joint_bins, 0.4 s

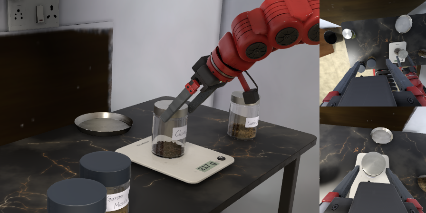R joints -34 -1 27 28 24 -26 55, 594 -72 864, 63 0 -77, -1 -100 -1, 80. L joints 33 35 -21 3 11 -37 12, 696 172 1147, 0 0 -100, 0 -100 0, 80. Torso joints 783. Camera 39 737 1180, 57 -76 -30, -79 -61 6

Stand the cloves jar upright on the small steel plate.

112 128 124 120 112 136 130 255 128 128 128 128 128 128 128 255 128
